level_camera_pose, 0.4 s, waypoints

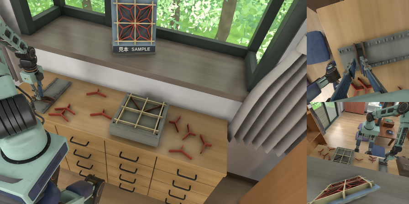R -553 870 881, -2 100 1, 26 0 97, 18. Base. Camera 934, 8 69 72, 99 -12 0
R362718470498600501526500597018 B500500500

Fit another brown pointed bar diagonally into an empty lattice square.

R362723470
